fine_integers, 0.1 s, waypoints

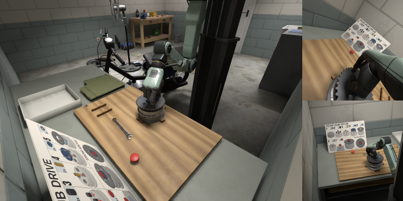R 446 274 121, 4 6 -100, 72 69 7, 0, tips 22 42 128, 24 69 130, 8 54 76, -13 52 67. Base. Camera 668 815 534, -29 -77 -56, -93 36 -2
44554,27440,12116,12225,28750,1069,31,2205,4197,12796,2441,6911,13007,817,5365,7587,-1338,5191,6742,0,0,0

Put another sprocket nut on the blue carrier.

44426,27478,11271,12308,28754,1224,0,2284,4940,12466,2593,6039,12557,816,5315,7659,-1337,5200,6745,69,0,-6
